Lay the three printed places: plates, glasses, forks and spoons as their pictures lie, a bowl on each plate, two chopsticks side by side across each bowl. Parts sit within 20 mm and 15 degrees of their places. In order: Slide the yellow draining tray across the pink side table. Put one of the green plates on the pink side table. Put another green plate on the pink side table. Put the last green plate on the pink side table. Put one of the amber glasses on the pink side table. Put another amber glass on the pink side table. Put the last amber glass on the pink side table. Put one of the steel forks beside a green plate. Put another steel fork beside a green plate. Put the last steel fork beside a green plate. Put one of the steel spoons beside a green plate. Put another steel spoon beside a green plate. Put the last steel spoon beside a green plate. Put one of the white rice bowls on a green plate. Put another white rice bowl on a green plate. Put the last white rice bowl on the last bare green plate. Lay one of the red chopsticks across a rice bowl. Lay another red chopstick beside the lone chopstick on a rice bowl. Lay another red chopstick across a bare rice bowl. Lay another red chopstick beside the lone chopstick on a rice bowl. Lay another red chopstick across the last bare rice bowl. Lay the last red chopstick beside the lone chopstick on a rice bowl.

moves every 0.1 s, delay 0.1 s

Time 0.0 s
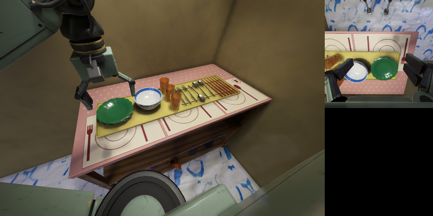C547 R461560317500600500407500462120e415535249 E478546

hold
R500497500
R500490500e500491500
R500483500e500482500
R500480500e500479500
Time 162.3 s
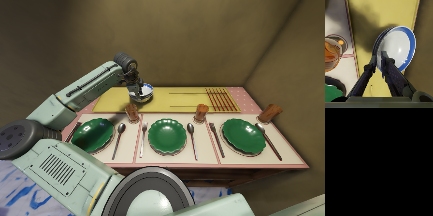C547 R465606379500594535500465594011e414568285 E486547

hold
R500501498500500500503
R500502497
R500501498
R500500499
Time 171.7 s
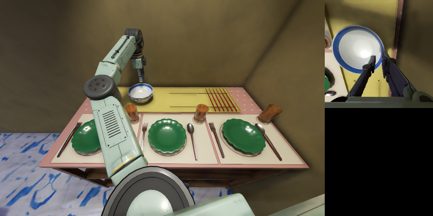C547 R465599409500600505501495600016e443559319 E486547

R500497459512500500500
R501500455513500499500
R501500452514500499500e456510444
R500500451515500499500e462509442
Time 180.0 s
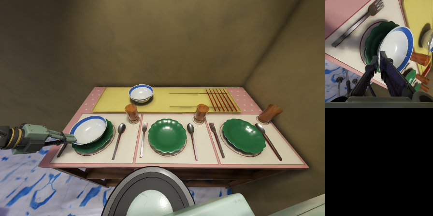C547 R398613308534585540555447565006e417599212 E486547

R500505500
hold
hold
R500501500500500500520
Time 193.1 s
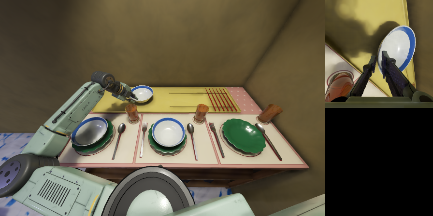C547 R455617379527585544543448574014e409586270 E486547

R500500499501500500486
hold
hold
R500500501
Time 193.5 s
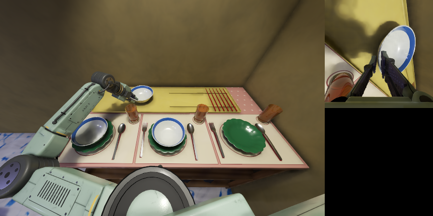C547 R455617379527585545543447573008e409587269 E486547

hold
hold
R500500500500500500500
hold
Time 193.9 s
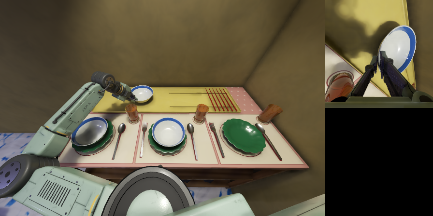C547 R455617379527585545543448574006e409587269 E486547

hold
hold
R500491500
R501480500
R505464498e500481504
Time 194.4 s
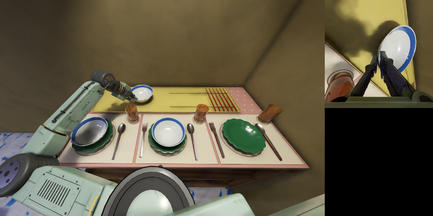C547 R455615379526586544543448574006e409586270 E486547

R511454495501502500500e500475505
R523450490501505500500
R534452485501507499500e503475508
R543460481501508499500e503476506
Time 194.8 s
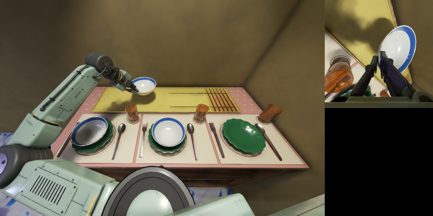C547 R464593375529586543548448571006e410573273 E486547

R549468478500509499500
R554476476500510500500
R554482475500510499500e505489512
R556486474501511499500e507489515
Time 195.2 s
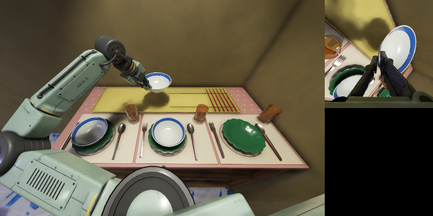C547 R484583366534586539557449565006e411567277 E486547

R555490475501511499500e508490517
R557493474500511499500e511490522
R557495474500511499500e513490524
R557497474500511499500e515489526
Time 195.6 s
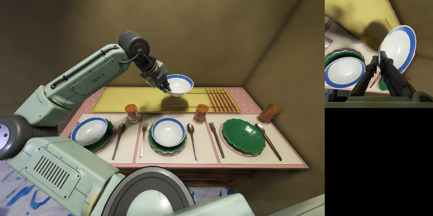C547 R508579355539586533566449555006e415562285 E486547

R556499475500511499500e517488527
R556500475500511499500e520490530
R557502474500511499500e524488531
R556504474501511499500e527488531
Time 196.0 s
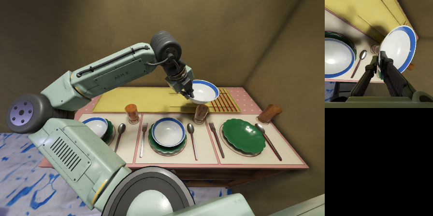C547 R533579343544586526574449543006e424556297 E486547

R557506474501511498500e531488531
R557510475500511498500e535490532
R555513475500511499500e538491531
R554518476500511499500e540493530
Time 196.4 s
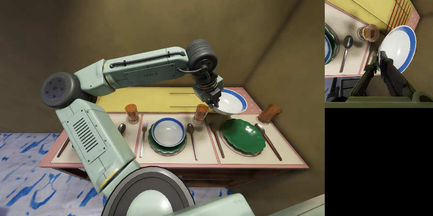C547 R557583332548586518580449530006e438550311 E486547

R552524476500510499500e542496529
R548532479500509499500e540502527
R540539482501508499500e536508523
R529546487500506498500e528513517
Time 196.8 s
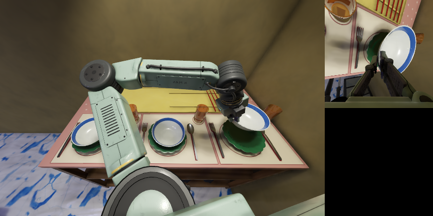C547 R579595322550586511584449519006e456547324 E486547

R519549491500504498500
R509538496
R503524499
R500515501
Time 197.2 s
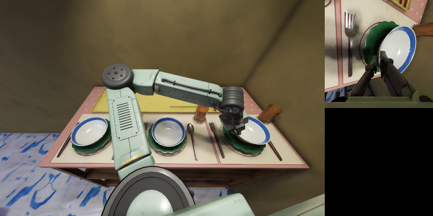C547 R586613318551585508584448514006e466553330 E486547

R499511501
R499506501500500500500
hold
hold
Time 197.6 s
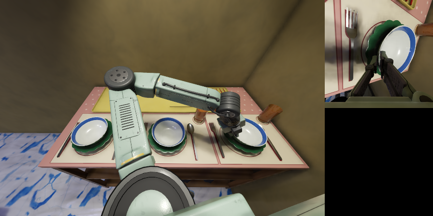C547 R586617319551586508584448514006e467556331 E486547

R500500500500500499510
R500500500500500499508
hold
hold
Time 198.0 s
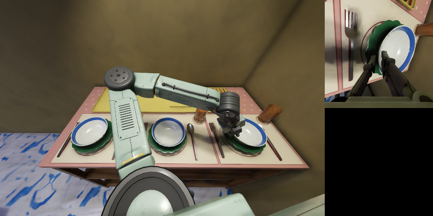C547 R586617319552585508584448514014e466556331 E486547

R499499500
R495492499e494493496
R491483499500499500500
R493477503500496501500
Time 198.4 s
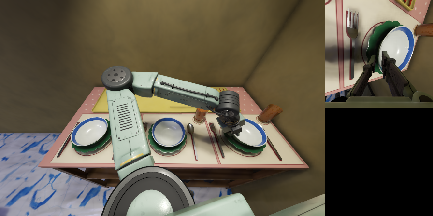C547 R585614318552585508584448514014e465555330 E486547

R497476509500490502500
R500483523498476505500e515488502
R501489536497463507500e528499510
R501495542496456507500e536499511
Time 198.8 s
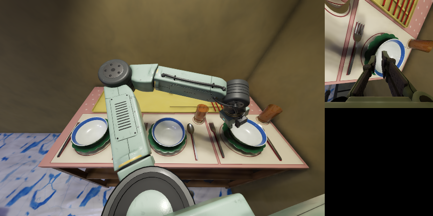C547 R583606326544588519580452537014e466549329 E486547

R501498544495452507500e540499511
R501500544493451506500e541496508
R501501543493453505500
R500500543492452503500
